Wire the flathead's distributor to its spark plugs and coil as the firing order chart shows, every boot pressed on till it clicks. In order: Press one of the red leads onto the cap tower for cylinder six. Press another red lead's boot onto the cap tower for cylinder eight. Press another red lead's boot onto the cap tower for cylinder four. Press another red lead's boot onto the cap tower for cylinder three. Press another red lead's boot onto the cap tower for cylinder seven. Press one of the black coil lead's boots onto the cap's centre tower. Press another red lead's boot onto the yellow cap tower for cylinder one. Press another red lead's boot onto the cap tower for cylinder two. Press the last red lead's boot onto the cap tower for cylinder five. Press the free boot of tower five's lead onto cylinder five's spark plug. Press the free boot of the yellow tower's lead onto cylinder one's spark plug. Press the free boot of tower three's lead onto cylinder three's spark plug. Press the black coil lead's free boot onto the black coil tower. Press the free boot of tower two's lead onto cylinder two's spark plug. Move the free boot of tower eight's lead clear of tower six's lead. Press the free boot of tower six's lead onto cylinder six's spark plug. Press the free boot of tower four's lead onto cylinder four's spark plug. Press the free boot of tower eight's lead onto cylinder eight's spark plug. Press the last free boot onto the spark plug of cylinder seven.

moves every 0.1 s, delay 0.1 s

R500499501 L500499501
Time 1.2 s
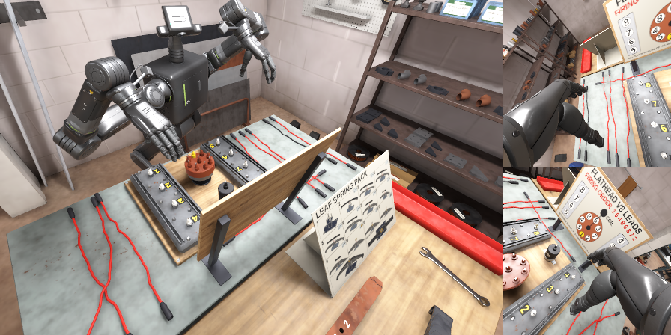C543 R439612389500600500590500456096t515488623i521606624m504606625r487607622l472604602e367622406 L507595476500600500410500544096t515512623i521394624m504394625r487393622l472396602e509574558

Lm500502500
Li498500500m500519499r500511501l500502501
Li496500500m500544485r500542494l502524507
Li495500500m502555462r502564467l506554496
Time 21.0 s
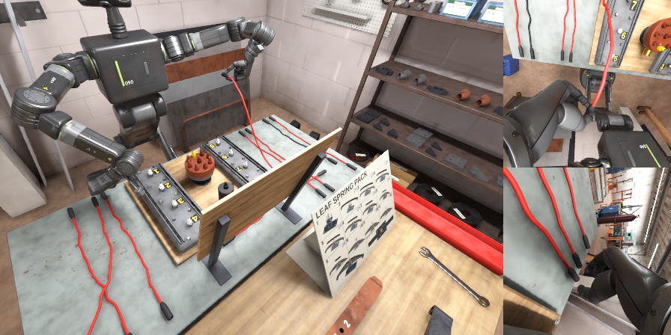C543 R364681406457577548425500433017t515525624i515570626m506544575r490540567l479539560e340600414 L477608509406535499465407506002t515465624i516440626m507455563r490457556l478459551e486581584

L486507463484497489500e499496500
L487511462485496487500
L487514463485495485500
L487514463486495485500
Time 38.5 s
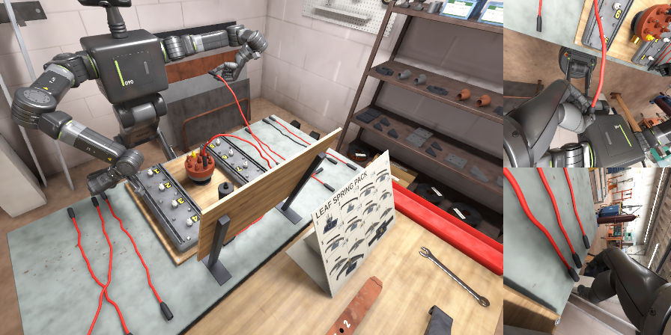C543 R364681406457577548425500433017t515525624i515570626m506544575r490540567l479539560e340600414 L464607513402508481491401505002t516466623i516441624m507455563r490458556l478458551e484592598

L489493471485494491500
L493502469488493486500
L495508469491493483500
L496511470493493482500e502492491
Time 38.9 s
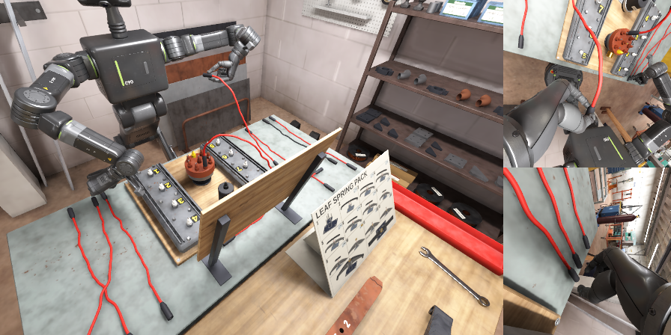C543 R364681406457577548425500433017t515525624i515570626m506544575r490540567l479539560e340600414 L461608500406520471473406521002t516466623i516441624m507455563r490458556l478458551e485591596

L497512470494492481500e502491492
L497512471494492481500e502491491
L496513471494492481500e502490488
L496514470494492481500
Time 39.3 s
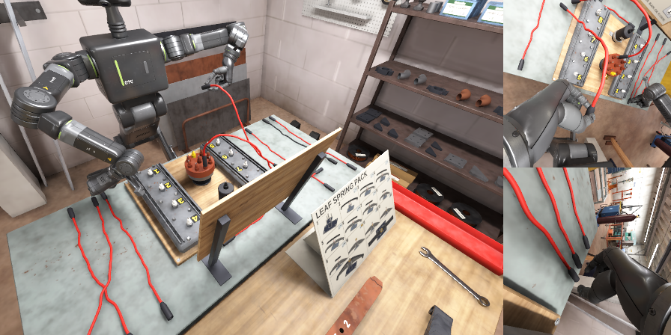C543 R364681406457577548425500433017t515525624i515570626m506544575r490540567l479539560e340600414 L460614487418540460448419525002t516466623i516441624m507455563r490458556l478458551e486587591

L496513471493492481500
L496513471493492481500
L496513471493492481500
L496513470493492481500
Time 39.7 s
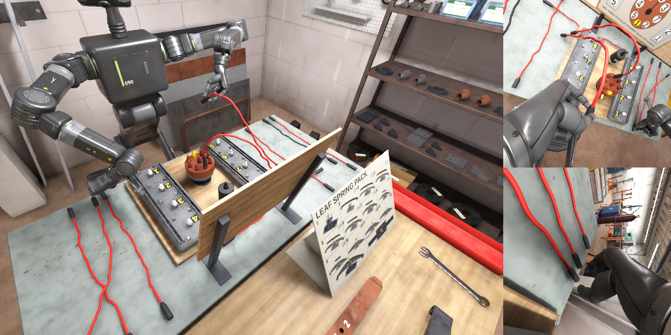C543 R364681406457577548425500433017t515525624i515570626m506544575r490540567l479539560e340600414 L460620474436555447426438525002t516466623i516441624m507455563r490458556l478458551e487583583

L496513470494492481500t502469485i506532482r500499500
L496514471494492481500
L496515471493492481500
L496514471493492481500
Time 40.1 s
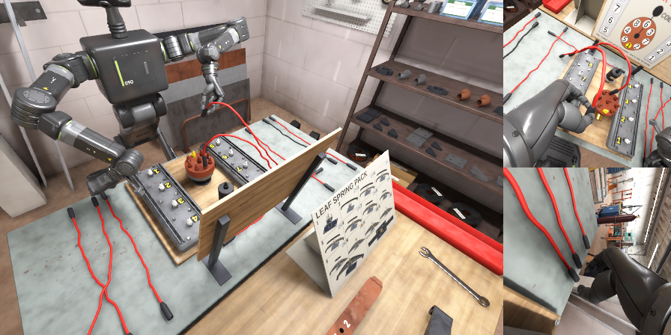C543 R364681406457577548425500433017t515525624i515570626m506544575r490540567l479539560e340600414 L459627461458565436410462521002t515466623i517441625m507455563r490457556l478458551e488579569

L496514471493492481500
L497515471493492481500
L500516472493493481500e497521452
L502517474493493482500e497532456
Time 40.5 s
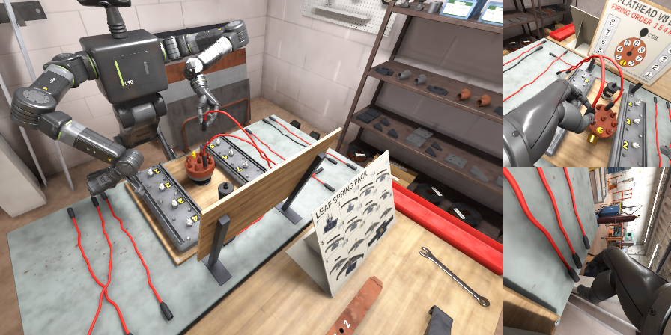C543 R364681406457577548425500433017t515525624i515570626m506544575r490540567l479539560e340600414 L459633448482566427402489514002t514466623i517441625m507455563r490457556l478458551e487582549

L503516479494494487500e497535466
Re500501500 L501514484496496491500e497531476
L501509492498498495500t506470485e498524487
L501504497499499497500e499515494
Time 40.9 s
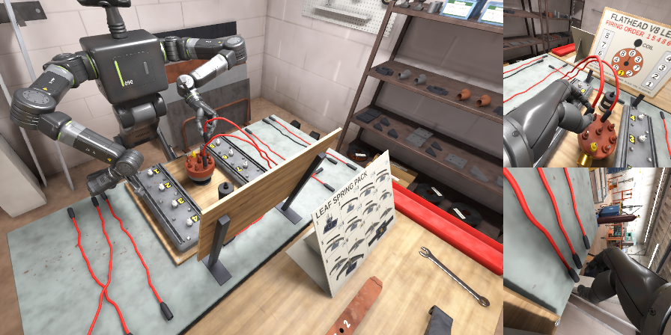C543 R364681406457577548425500433017t515525624i515570626m506544575r490540567l479539560e339600414 L461639441496564423400504508002t514466623i517441625m507455563r490457556l478458551e486594538

hold
hold
hold
hold
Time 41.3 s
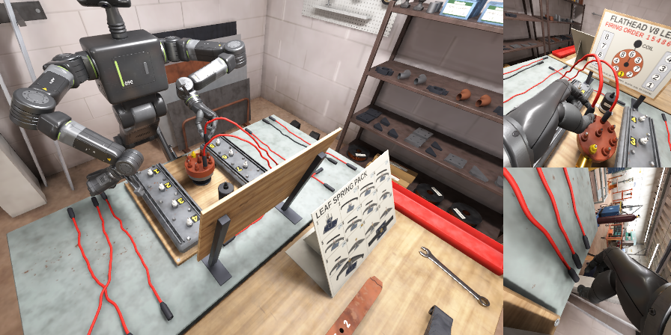C543 R364681406457577548425500433017t515525624i515570626m506544575r490540567l479539560e339600414 L461640440497564423400505508002t515466623i517441625m507455563r490457556l478458551e486595538

hold
hold
hold
hold
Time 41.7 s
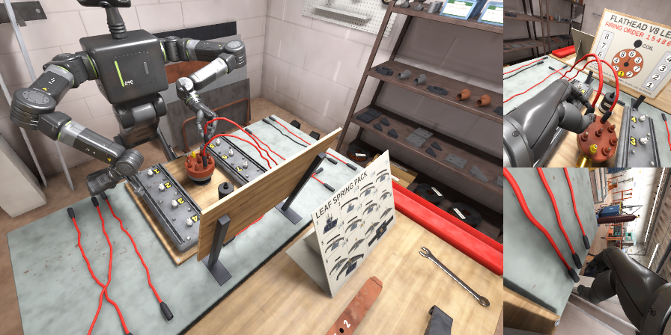C543 R364681406457577548425500433017t515525624i515570626m506544575r490540567l479539560e340600414 L461640440497564423400505508002t515466623i517441625m507455563r490457556l478458551e486595538

hold
hold
hold
hold
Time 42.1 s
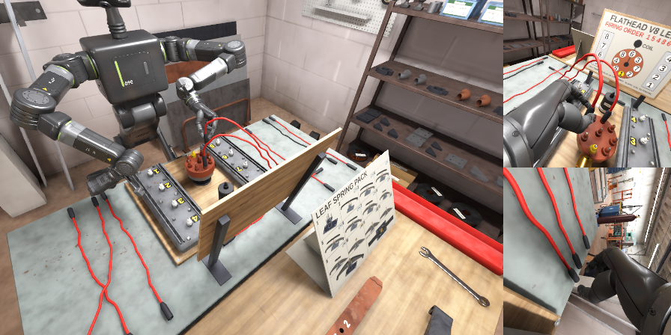C543 R364681406457577548425500433017t515525624i515570626m506544575r490540567l479539560e340600414 L461640440497564423400505508002t515466623i517441625m507455563r490457556l478458551e486595538

Lt506470486i506532482
hold
hold
hold
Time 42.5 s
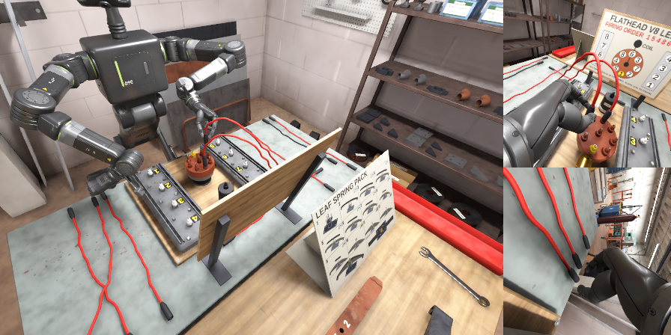C543 R364681406457577548425500433017t515525624i515570626m506544575r490540567l479539560e340600414 L461640440497564423400505508002t517466623i516441624m507455563r490457556l478458551e486595538

hold
hold
hold
hold
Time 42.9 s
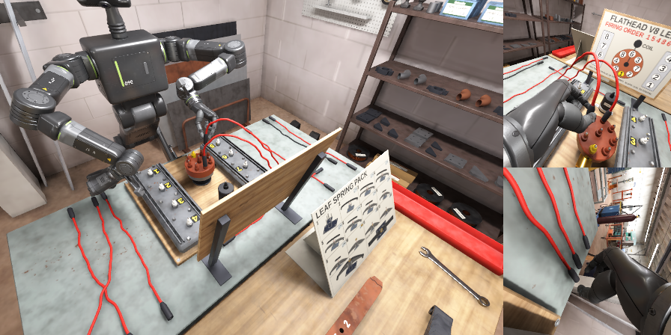C543 R364681406457577548425500433017t515525624i515570626m506544575r490540567l479539560e340600414 L461640440497564423400505508002t519466623i516442624m507455563r490457556l478458551e486595538

Lt501469486
hold
hold
hold
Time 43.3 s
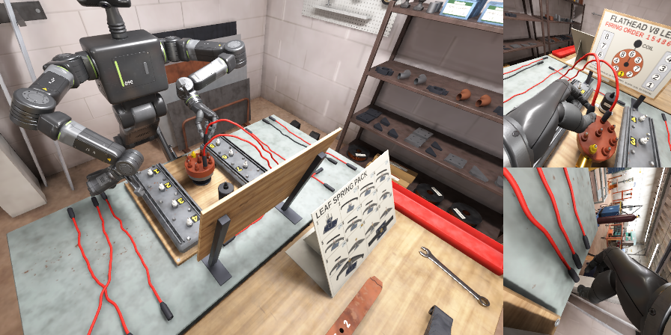C543 R364681406457577548425500433017t515525624i515570626m506544575r490540567l479539560e340600414 L461640440497564423400505508002t518466623i516441624m507455563r490457556l478458551e486595538

hold
hold
hold
hold
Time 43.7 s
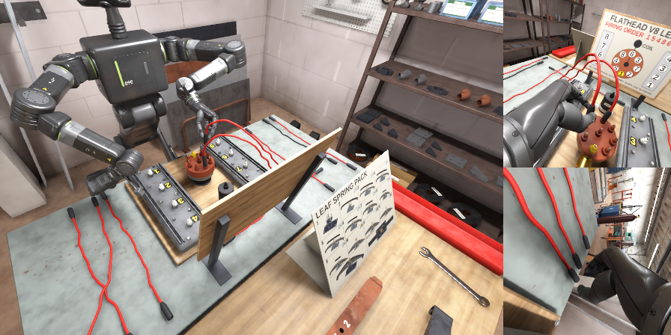C543 R364681406457577548425500433017t515525624i515570626m506544575r490540567l479539560e340600414 L461640440497564423400505508002t518466623i516441624m507455563r490457556l478458551e486595538

Lt500470485
hold
hold
hold
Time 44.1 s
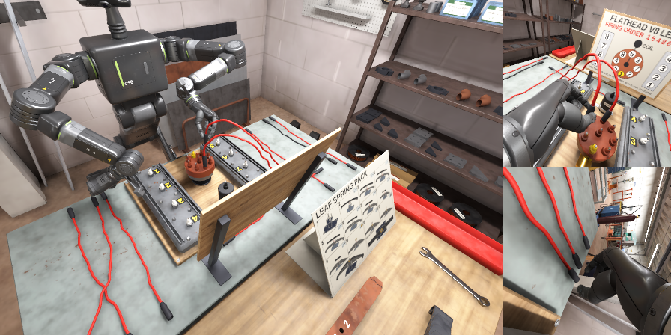C543 R364681406457577548425500433017t515525624i515570626m506544575r490540567l479539560e340600414 L461640440497564423400505508002t518466623i516441624m507455563r490457556l478458551e486595538

hold
hold
hold
hold
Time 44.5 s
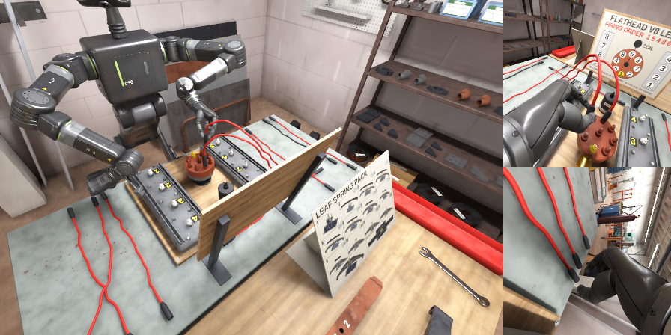C543 R364681406457577548425500433017t515525624i515570626m506544575r490540567l479539560e340600414 L461640440497564423400505508002t517466623i516441624m507455563r490457556l478458551e486595538

Lt500470486
hold
R499501501t500503501i500496500 L500500499
R496507500499499500500t500505499i501493498m500500499r500500499l500500499 L503503491499500498500e499512495
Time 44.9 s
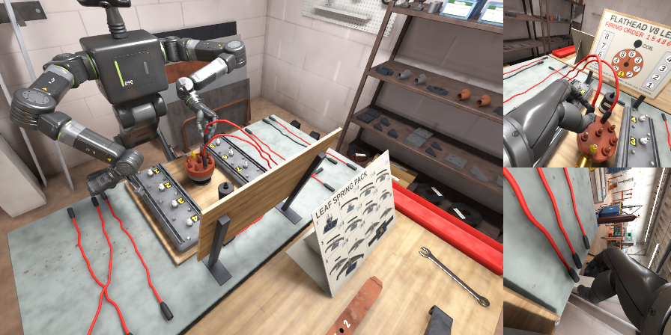C543 R364681406457577548425500433017t515525624i515569626m506544575r490540567l479539560e340600414 L461640440497564423400505508002t516466623i516441624m507455563r490457556l478458551e486596538

R494512499499498500500t500500501i500498499 L507507482499500497500e498522492
R495513499t500501500i499500500 L509509478499500496500e496525489
R498510500500499500500l501500500 L509508479499500496500e495522489
R500508502t500501500i500500501 L505509487e496519493
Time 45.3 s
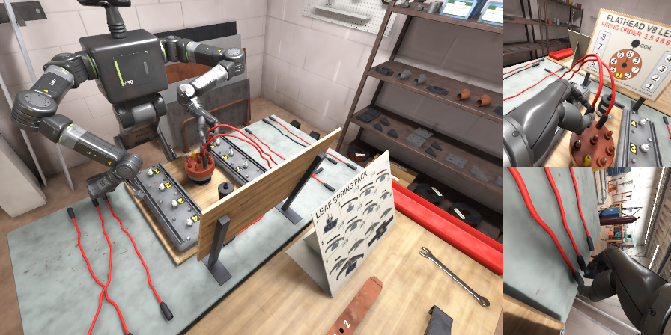C543 R362687405456577547427500432013t515527624i515567625m506544574r490540566l479539559e340603414 L465644432500563422401509508002t515466623i516441624m507455563r490457556l478458551e484604534

R502506503 L503507495499500499500e497517497
R502506504m500500501 L501507500e498514499
R502505504t500502499i500497499 L499509501e499513500
Rt500506498i500493498m500500499 L497509502
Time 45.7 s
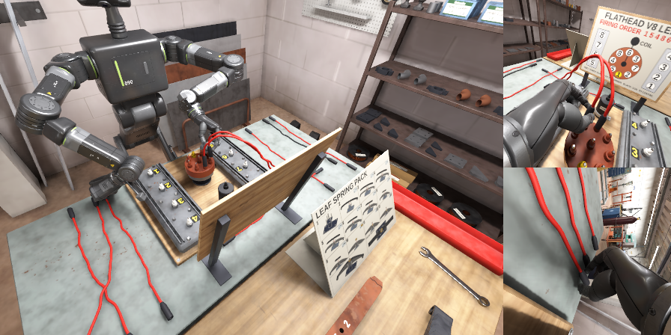C543 R363689406456577546427499432012t515528624i515566626m506543574r490540566l479539559e341605414 L465646430500562422401511508002t515466623i516441624m507455563r490457556l478458551e484610533

Rt500503500i500495500m499500500 L496513502
Rt500502501m499500500 L496517501501500500500
R500500500t500501501i500499501m500500501 L496519500t504469485i507531483e497515499
Rt500502500i501496499 L496519500
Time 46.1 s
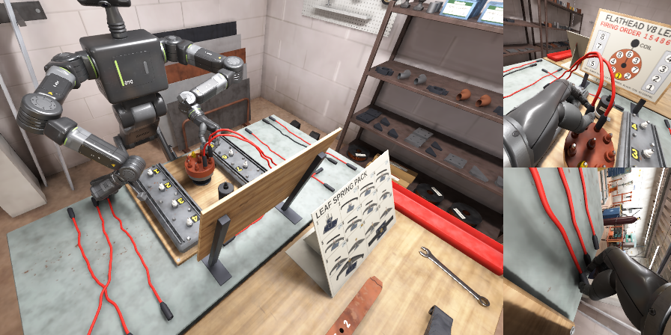C543 R363689406456577546427499432006t515531624i515562626m506543574r490540566l479539559e342605414 L465649431501562421401511507001t517465623i516441625m507455563r490457556l478458551e483613533

Rt501516495i503482494m500500498r500501498l500500499
Rt502524491i504475490m500500497r500500497l500500497
Rt504530487i506471486m500500497
Rt505534483i506467482m500500497r500500497l501500497
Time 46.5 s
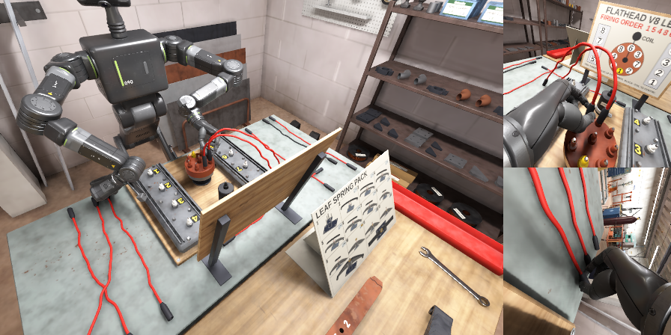C543 R363689406456577546427499432002t514534624i519558625m506543572r490540563l479539557e341605414 L464652430501562422401511508002t517465623i516441625m507455563r490457556l478458551e483615533

Ri504467481m500500497r500500497
Rt508535483i507466481m500500497l501501498
R500496501m500500497r500500497l500500498
R500489501m500500497l500500498
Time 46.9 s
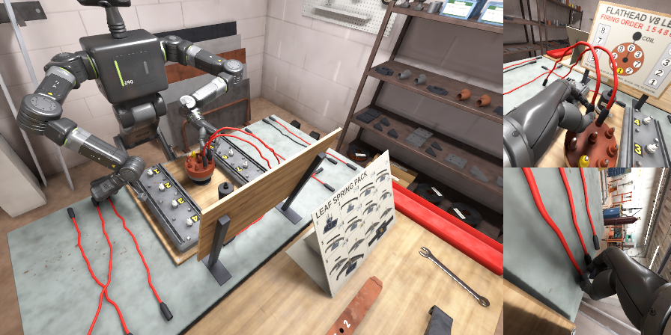C543 R363689406456577546427500432002t513534624i516558625m506544568r490540560l479540554e341605414 L465652430501562422401511508002t517465623i516441625m507455563r490457556l478458551e483615533

R500483501m500500497r500501497l500500498
R499482501m500500497l500501498
R499485501m500500497
R500490501m500501498r499501499l500501499
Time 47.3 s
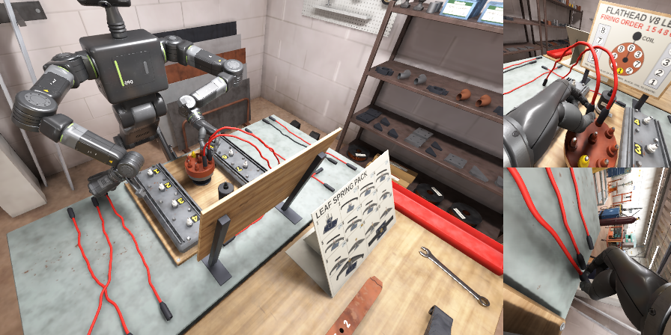C543 R363683406456577546427500432002t514534624i516558625m506544564r491541557l479541552e339601414 L465652430501562422401511508002t517465623i516441625m507455563r490457556l478458551e483615533

R500495501
hold
Rt508535483m500501499r500501499l500501499
hold
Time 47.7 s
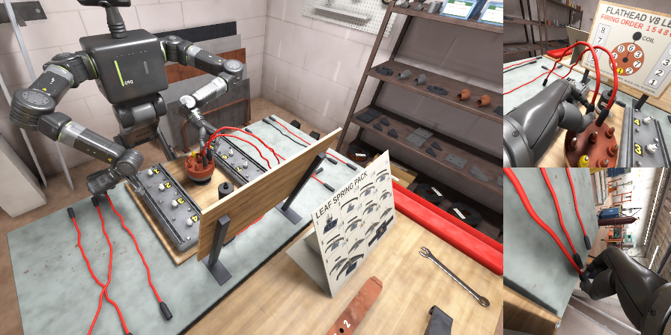C543 R363682406456577546427500432003t514534624i516558625m506545563r490542557l478541551e339600414 L465652430501562422401511508002t517465623i516441625m507455563r490457556l478458551e483615533

hold
hold
R500498501 L500493502
L500487502
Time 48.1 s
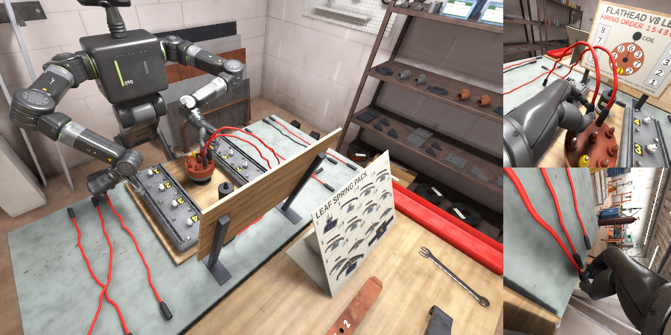C543 R363682406456577546427500432003t515534624i516558625m506546563r490542556l478542551e339600414 L465652430501563422401511508002t517465623i516441625m507455563r490457556l478458551e483615533

L499481501
L499480502
L500483502
L500483502
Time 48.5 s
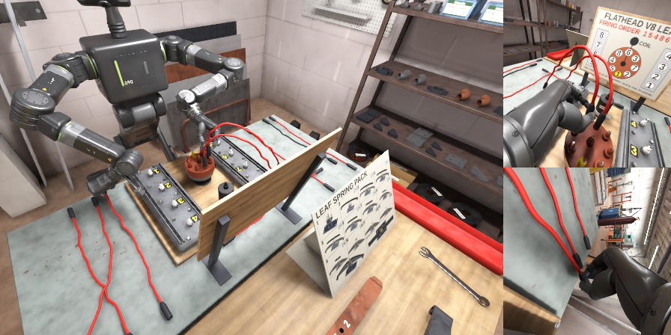C543 R363682406456577546427500432003t515534624i516558625m506546563r490542556l478542551e339600414 L464644430501562422401511508002t517465623i516441625m507455563r490457556l478458551e483612534

L498488507e502492502
L496492514500500499500e504495507
L495495517499500498500e504497508
L496497516499500498500
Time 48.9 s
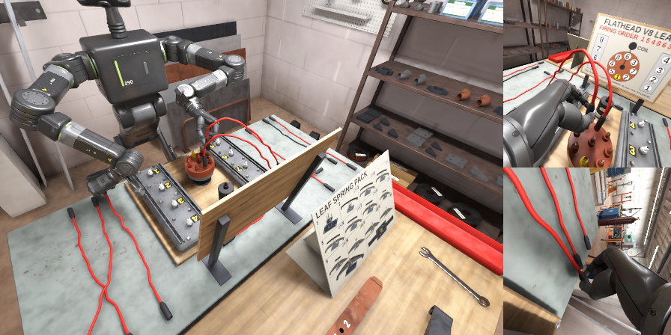C543 R363682406456577546427500432003t515534624i516558625m506546563r490542556l478542551e339600414 L463641434501562422401512508002t517465623i516441625m507455563r490457556l478458551e485610536

L497499510
L499499506
hold
hold
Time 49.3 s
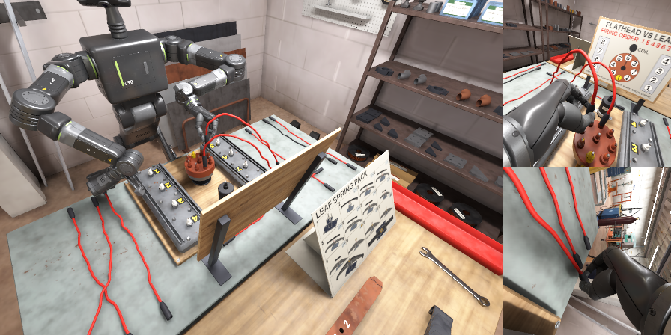C543 R363682406456577546427500432003t515534624i516558625m506546563r490542556l478542551e339600414 L462641437502562421401513508002t517465623i516441625m507455563r490457556l478458551e485610537

Rt507535482i507467482r500501500 L499499501
hold
hold
hold
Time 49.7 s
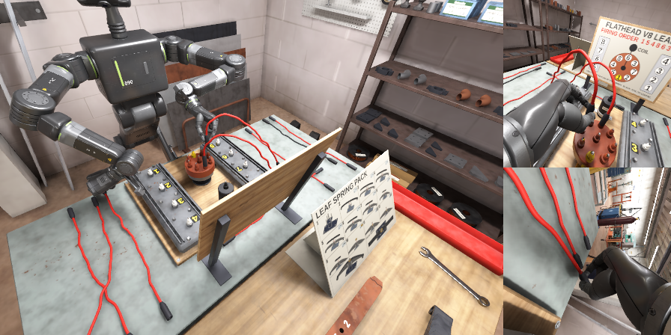C543 R363682406456577546427500432003t516534624i516558625m506546563r490543556l478542551e339601414 L462641437502562421401513508002t517465623i516441625m507455563r490457556l478458551e485610537

hold
L500499501
hold
hold
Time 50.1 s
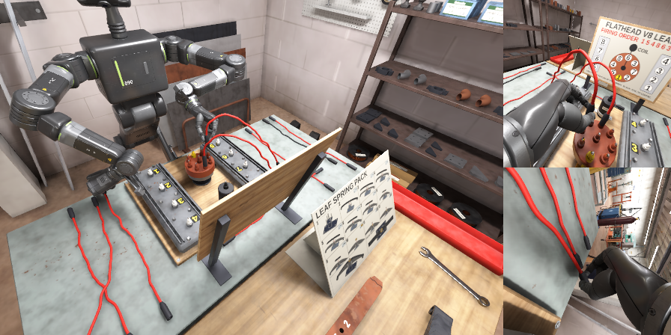C543 R363682406456577546427500432003t516534624i516559625m506546563r490543556l478542551e339601414 L462641437502562421401513508002t517465623i516441625m507455563r490457556l478458551e485610537

hold
L502503495
L504507488
L506509484
L506508485
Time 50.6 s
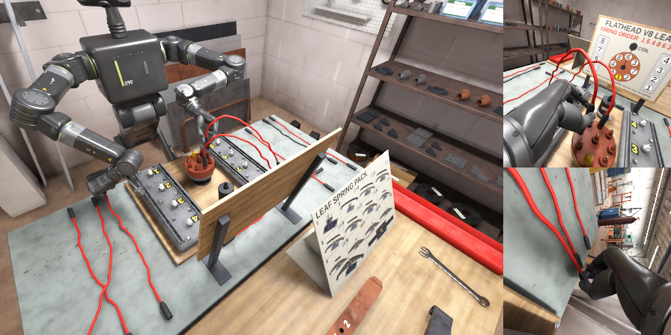C543 R363682406456577546427500432003t516534624i516559625m506546563r490543556l478542551e339601414 L463643434502562422401513508002t517465623i516441625m507455563r490457556l478458551e484612535

L503508490500500500500e496502492
L501508497
L500507500
L499508502
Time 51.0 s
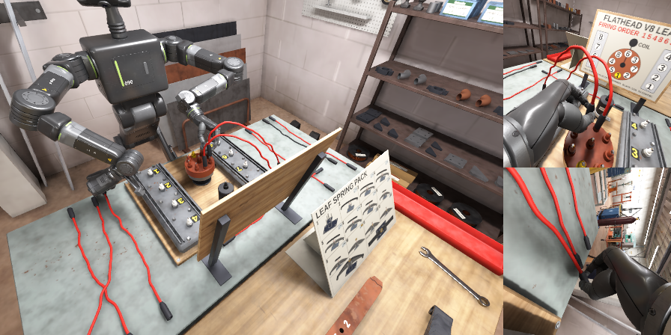C543 R363682406456577546427500432003t516534624i516559625m506546563r490543556l478542551e339600414 L465647430502562422401513508002t517465623i516441625m507455563r490457556l478458551e483613533

L498508502
L498508501
L499509501
L499509501
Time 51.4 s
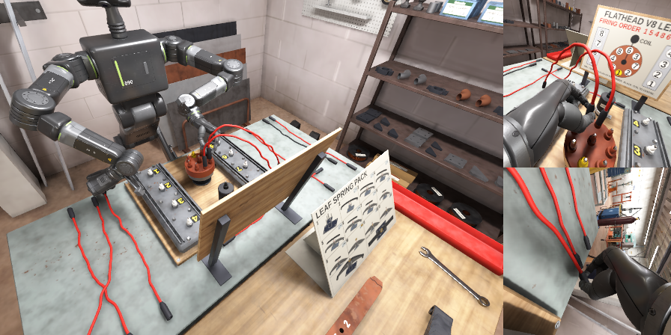C543 R363682406456577546427500432003t516534624i516559625m506546563r490543556l478542551e339600414 L464650430502562422401513508002t517465623i516441625m507455563r490457556l478458551e483615533

hold
L499504501
hold
hold
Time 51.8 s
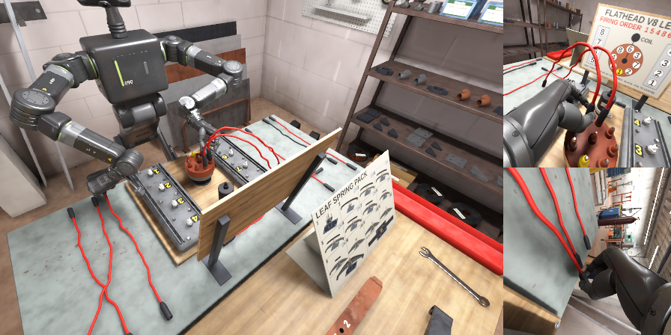C543 R363682406456577546427500432003t516534624i516559625m506546563r490543556l478542551e339601414 L464652430502562421401513507002t518465623i516441625m507455563r490457556l478458551e482616533

hold
L499505501
L498508501
L498512501e497513500
